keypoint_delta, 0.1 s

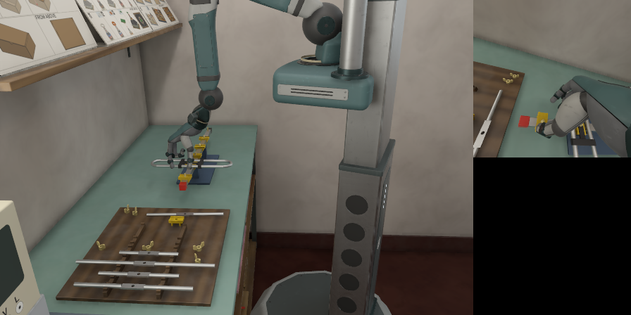R -195 503 1153, -1 95 -32, -87 15 47, 34, tips 15 13 125, 15 81 125, 6 44 74. Base. Camera 623, -1 39 92, 100 3 0

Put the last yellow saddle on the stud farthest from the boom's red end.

R523509436481497492484488479t500500500i500500500m500500499 B500500500
